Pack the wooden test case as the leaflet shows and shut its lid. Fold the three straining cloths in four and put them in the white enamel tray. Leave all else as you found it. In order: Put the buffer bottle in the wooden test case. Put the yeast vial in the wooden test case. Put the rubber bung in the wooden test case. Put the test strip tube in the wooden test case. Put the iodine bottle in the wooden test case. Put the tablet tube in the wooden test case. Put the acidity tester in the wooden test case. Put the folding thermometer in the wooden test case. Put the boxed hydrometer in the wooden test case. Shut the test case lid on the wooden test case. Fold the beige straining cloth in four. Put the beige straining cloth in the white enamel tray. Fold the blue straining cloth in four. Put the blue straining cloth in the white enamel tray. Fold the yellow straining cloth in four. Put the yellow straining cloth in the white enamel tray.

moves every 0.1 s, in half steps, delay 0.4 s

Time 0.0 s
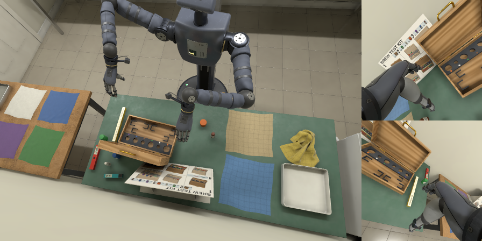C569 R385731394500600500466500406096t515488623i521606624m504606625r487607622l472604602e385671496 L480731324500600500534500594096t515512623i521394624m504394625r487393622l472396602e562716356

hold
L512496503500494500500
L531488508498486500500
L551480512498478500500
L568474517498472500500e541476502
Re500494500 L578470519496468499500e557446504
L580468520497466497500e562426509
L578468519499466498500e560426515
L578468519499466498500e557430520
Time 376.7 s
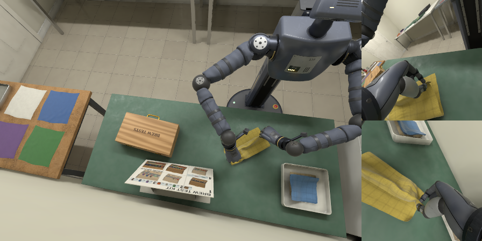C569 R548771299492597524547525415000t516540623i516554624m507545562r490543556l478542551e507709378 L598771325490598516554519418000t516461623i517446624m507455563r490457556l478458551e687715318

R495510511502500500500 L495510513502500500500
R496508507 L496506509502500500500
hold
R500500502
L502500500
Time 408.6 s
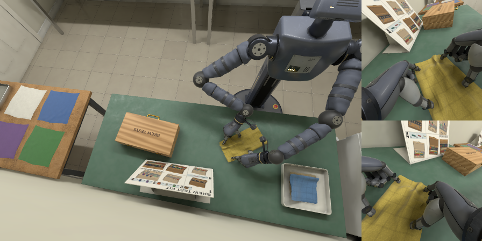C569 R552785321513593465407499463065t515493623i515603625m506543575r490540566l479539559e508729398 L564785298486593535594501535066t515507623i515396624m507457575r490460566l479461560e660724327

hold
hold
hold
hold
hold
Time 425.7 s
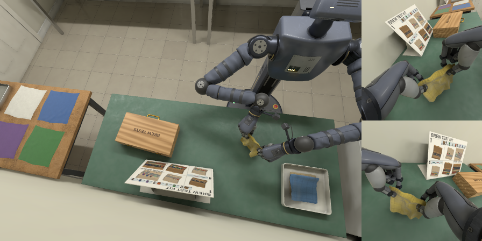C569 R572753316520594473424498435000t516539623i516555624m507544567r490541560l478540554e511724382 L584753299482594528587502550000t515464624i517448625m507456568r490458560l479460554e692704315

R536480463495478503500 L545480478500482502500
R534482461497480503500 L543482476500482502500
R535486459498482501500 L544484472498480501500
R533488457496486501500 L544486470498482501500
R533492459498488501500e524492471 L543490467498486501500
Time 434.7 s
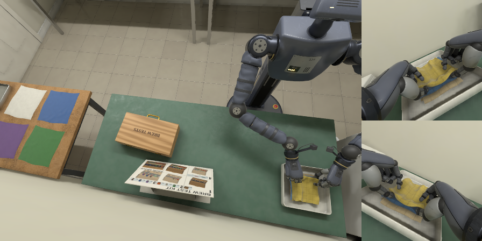C569 R634777264532590469490471405009t515530624i515563625m506544574r490540565l478539559e556738352 L656777259459590483526529592009t515470625i515436625m506456574r490460566l478461560e742724341

R501498504506500499500 L501498504505500497500
R500500502504500499500 L501500504505500497500
R500500502504500499500 L501500504504500499500
R500498502506500499500 L501498504504500499500
R501498504506500499500 L499498504506500499500
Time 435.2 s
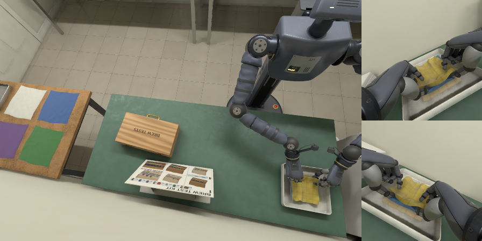C569 R634777265532591474490476403009t515530624i515563625m506544574r490540566l478539560e556737351 L656777260460591488526524593009t515470625i515436625m506456574r490460566l478461560e742721340

R501498504504500499500 L499500504507502498500
R501500504504500499500 L501500504505502497500
R500500502506500501500 L501498502504500499500e499486494
R501500504506500499500 L501500504506500499500
R503500505506500499500 L501500504504500499500
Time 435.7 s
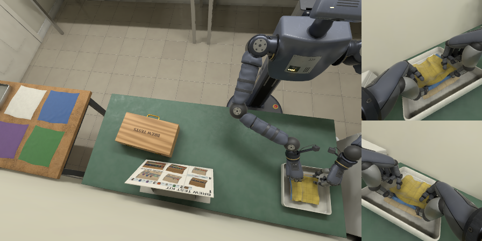C569 R634777266532592479490481402009t515530624i515563625m506544574r490540566l478539560e556736350 L657777262462592492527519595009t515470625i515436625m506456574r490460566l478461560e742719339

R501502504 L501502506505500497500
R501500504504500499500 L501500504505500497500
R501500506506500499500 L499500504506500499500
R501500504506500499500 L499500504506500499500
R501500504504500499500 L501500504504500499500
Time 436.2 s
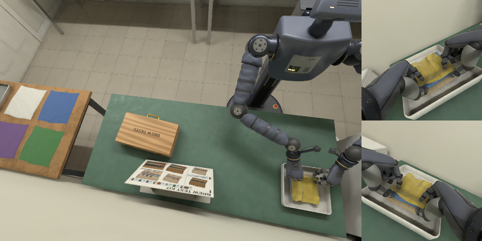C569 R634777267532593484490486401009t515530624i515563625m506544574r490540566l478539560e557735349 L657778263463593497527514595009t515470625i515436625m506456574r490460566l478461560e741716338

R501500504504500499500 L501500504504500499500
R499500504506500499500 L501500504505500497500
R500500502 L501500504505500497500
R501500502502500500500
R501500502502500500500 L500500502502500500500
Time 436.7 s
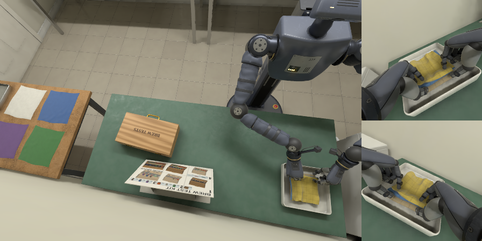C569 R635778268533594488490491401009t515530624i515563625m506544574r490540566l478539560e557735349 L657778264464593501527509596009t515470625i515436625m506456574r490460566l478461560e741715337

hold
hold
hold
L500500500
R500504500 L500502500
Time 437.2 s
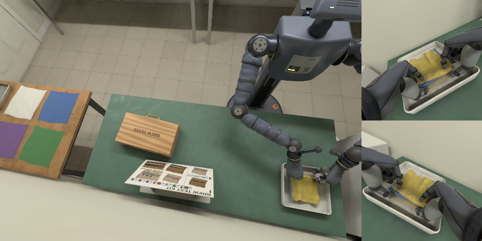C569 R635778269533594491490494401009t515530624i515563625m506544574r490540566l478539560e557734348 L657778265465594505527505596009t515470625i515436625m506456574r490460566l478461560e741714336

R498506500 L500506500
R498508501 L499508498498500500500
R498510500498500500500 L499510498
R498510500 L500510500
R500508500 L500508500498498500500
R500506500 L500506500
hold
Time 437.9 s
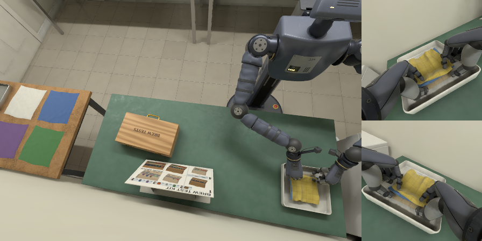C569 R635779269533594491490494401009t515530624i515563625m506544574r490540566l478539560e557735349 L657779265465594504527506596009t515470625i515436625m506456574r490460566l478461560e741715336

R500502500
Re497496497
hold
hold
hold
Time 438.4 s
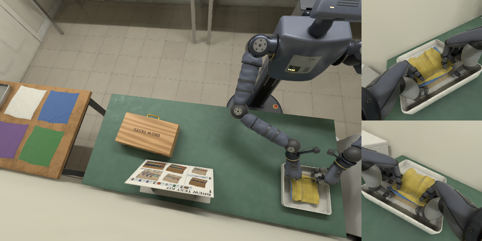C569 R634781269533594491490494401009t515530624i515563625m506544574r490540566l478539560e558736349 L657781265466594503527507596009t515470625i515436625m506456574r490460566l478461560e740716337

R500490502 L500490500
R500480502 L502480499
R498468500 L502472499502502500500
R496462501502500500500 L504466501
R493464504503498503500 L508464502501502496500
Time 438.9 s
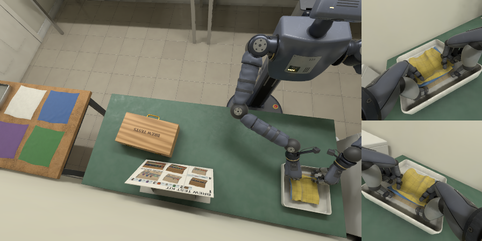C569 R634781269533594491490494401009t515530624i515563625m506544574r490540566l478539560e557735349 L657781265466594503527507596009t515470625i515436625m506456574r490460566l478461560e740716337

R488468507502498507500 L514468503501502494500
R481470512504496509500 L520470503500502490500
R476474515505496512500 L523474506499504485500
R476476515505496514500e481472493 L525476506499506485500e512472503
R474476514505496514500 L527476507499506487500
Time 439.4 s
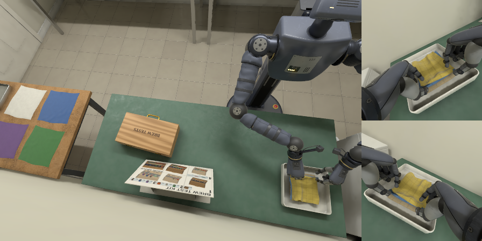C569 R633772270532594492491495401009t515530624i515563625m506544574r490540566l478539560e555732347 L659772265467594504528505596009t515470625i515436625m506456574r490460566l478461560e742712337

R476478515503496511500 L524478504499504487500
R480482514504496509500 L521482505501502488500
R484486508504496509500 L516486504500502492500
R490490506502498507500 L512490503499502494500
R495496503 L506494501
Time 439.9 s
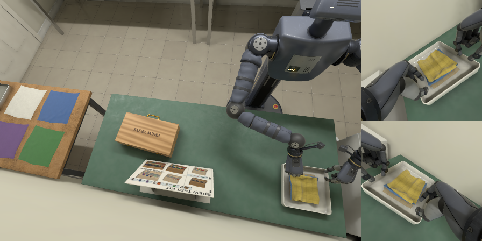C569 R626765274521598497495498400009t515530624i515563625m506544574r490540566l478539560e550725346 L666765266479598504532503595009t515470625i515436625m506456574r490460566l478461560e745706338

L502498500
R500498500
hold
hold
hold
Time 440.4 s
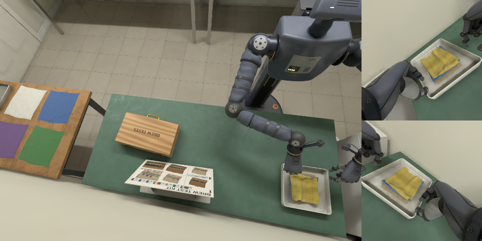C569 R623763276516599499497500400009t515530624i515563625m506544574r490540566l478539560e548723345 L670762267485599505534500594009t515470625i515436625m506456574r490460566l478461560e747703338

R488500505500496498500t500491501i499509500 L510500500501504502500t500508500i500491500
R473502510501492496500t500483501i499517500 L523500499503506505500t500517500i500483500
R459502515501490494500t501476500i500524500 L535500500503506505500t500523500i500476500
R452502519502488492500t500474500i500525500 L541502502502510507500t500526500i500475500
R448502520500488490500t500474498i500525498 L545502503504510507500t500526498i500476498
R448502518500488490500e441494537 L545502501504510507500i500484498
R448504518502486492500t500491498 L546500499504510509500
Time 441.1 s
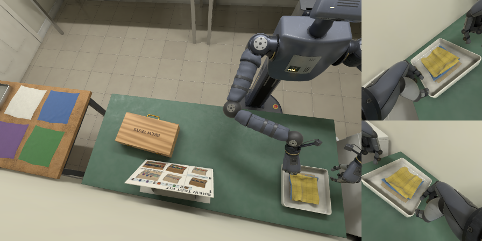C569 R620762277517599500500500400021t515522625i515572626m506544574r490540566l478539560e545723347 L672763267484598506536500593021t515478625i515428625m506456574r490460566l478461560e748703340

R448502518502486492500 L547502501504510509500
R450502519502488490500 L547502501504510507500
R450502519502488490500 L545502501504510507500
R453502515500488492500 L539502501502510507500
R460502513499490494500 L535502500502508507500
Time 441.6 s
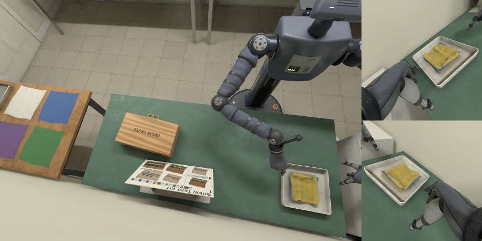C569 R606763282525597503512500401071t515489623i515605624m506543574r490540566l478539560e530722357 L684763267478597512544499590071t515511623i515394624m506456574r490460566l478461560e754703346

R470500511501492494500 L529502501503506505500
R477500509501494496500 L520500501501504502500
L510500500
L502500499500502500500
hold
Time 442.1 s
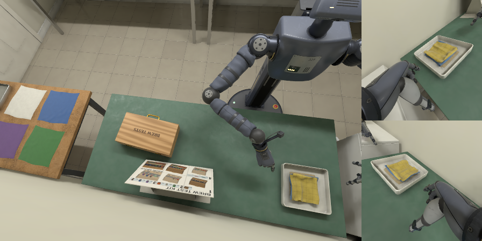C569 R594764287531595507523500403072t515488623i515605624m506543574r490540566l478539560e519721367 L695764268472594517552500585072t515512623i515394624m506456574r490460566l478461560e756704350

hold
L500500502
hold
hold
hold
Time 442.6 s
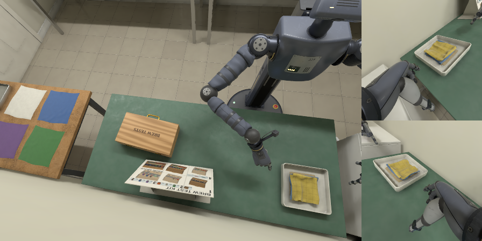C569 R591764288533594508525500403072t515488623i515605624m506543574r490540566l478539560e517721369 L698764267471594518554500584072t515512623i515394624m506456574r490460566l478461560e756705350

hold
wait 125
R501494513500502502500 L497492512498498500500
R502486525497504503500 L494484525497494497500
R504476536495504505500 L490476539493492496500
R504470544492506506500 L486472548491492496500
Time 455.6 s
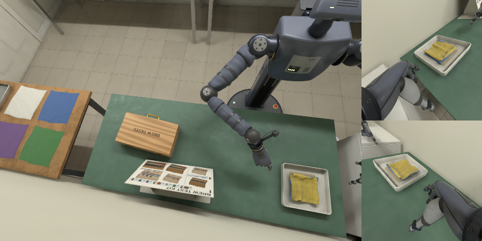C569 R591764288533594508525500403072t515488623i515605624m506543574r490540566l478539560e517721369 L698764268471594518554500584072t515512623i515394624m506456574r490460566l478461560e756705350

R505470548492506508500 L485470552489492493500
R505470547492506508500 L486470550489492493500
R506470545492506508500e484484515 L486470550491492496500
R505470547492506508500 L486470550491492496500
R505470547494506509500 L488472551491492494500
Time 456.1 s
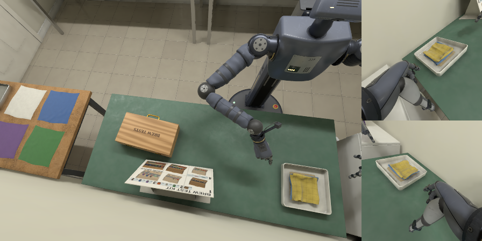C569 R592758296529596502521496402072t515488623i515605624m506543574r490540566l478539560e514720373 L696758277474596511549504587072t515512623i515394624m506456574r490460566l478461560e762701357

R507472547494506507500 L486472550491490494500
R507474541494506507500 L487474544493492496500
R504478536494504507500 L489476538495494497500
R504482528495504505500 L493482529495494497500
R503486519497502503500 L495488521
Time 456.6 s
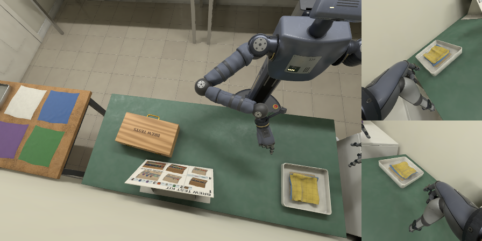C569 R593750309521598493516490402072t515488623i515605624m506543574r490540566l478539560e510717377 L692750290479598499542510590072t515512623i515394624m506456574r490460566l478461560e767695369

R502492509 L495494511498498500500
hold
hold
hold
hold
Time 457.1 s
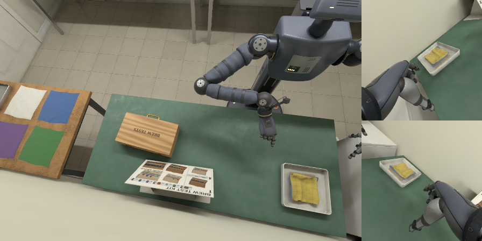C569 R594745317516598488513486402072t515488623i515605624m506543574r490540566l478539560e509716378 L690745298482598493538514592072t515512623i515394624m506456574r490460566l478461560e770693375

R500500502
hold
hold
hold
hold
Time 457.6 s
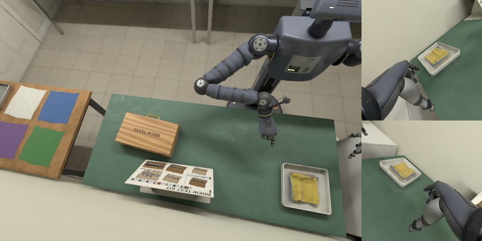C569 R594745317516598488513486402072t515488623i515605624m506543574r490540566l478539560e509715378 L690745298482598493537514592072t515512623i515394624m506456574r490460566l478461560e770693376

hold
hold
hold
hold
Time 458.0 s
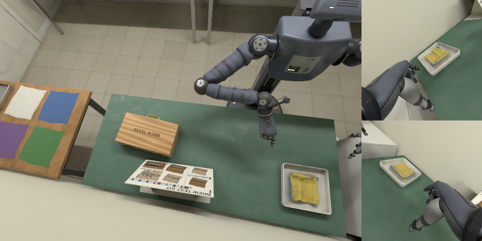C569 R594745317516598488513486402072t515488623i515605624m506543574r490540566l478539560e509715378 L690745298482598493537514592072t515512623i515394624m506456574r490460566l478461560e770693376

hold
hold
hold
hold
hold
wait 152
done
